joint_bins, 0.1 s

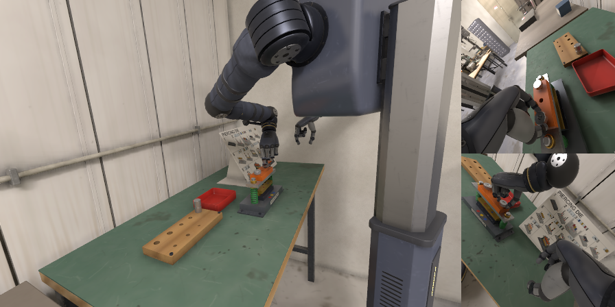R joints 23 94 -56 131 64 -27 8, 361 -302 1013, 0 0 -100, 77 64 0, 23, tips 15 20 124, 15 73 126, 7 44 74, -10 41 66, -21 39 59. L joints 67 -6 -97 74 -91 112 35, 370 -41 962, 1 1 -100, 63 -78 0, 12, tips 15 -28 124, 15 -65 125, 7 -45 63, -10 -43 56, -22 -42 51. Torso joints 844. Base. Camera -240 598 1206, 78 -59 -21, -62 -78 -8

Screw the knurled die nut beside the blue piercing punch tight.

128 128 128 128 128 128 128 61 128 128 128 128 128 128 128 128 128 128 128 128 128 128 128 129 127 125 130 125 128 120 0 128 128 128 128 128 128 128 128 128 128 128 128 128 128 128 128 128 128 128
